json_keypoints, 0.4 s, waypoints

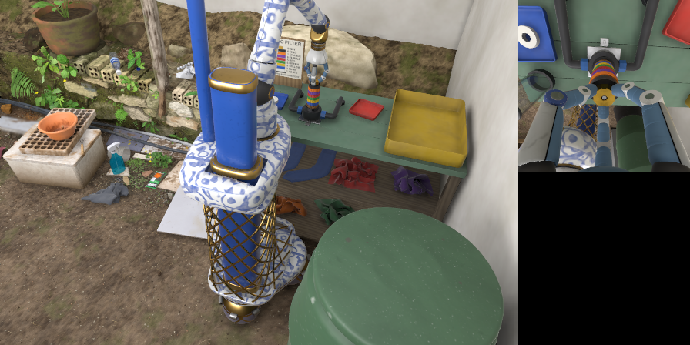R 446 -126 191, 0 -1 -100, -46 -89 1, 25, tips 0 -19 146, 18 11 146, -19 10 147. Base. Camera -1115 -417 1041, 70 25 -66, 33 -94 0
{"arm": {"points": [445.8, -124.7, 311.3, 456.1, -105.8, 191.1, 435.3, -145.8, 191.5], "thumb": [0.0, -19.3, 146.1], "index": [17.7, 10.9, 145.7], "middle": [-19.0, 10.3, 146.7]}, "base": [0.0, 0.0, 0.000]}

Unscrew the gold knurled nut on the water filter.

{"arm": {"points": [445.3, -126.3, 311.8, 439.4, -113.2, 191.6, 452.4, -141.0, 191.9], "thumb": [0.0, 9.7, 128.2], "index": [-15.3, -9.8, 119.8], "middle": [18.8, -9.7, 117.7]}, "base": [0.2, -0.2, 0.000]}
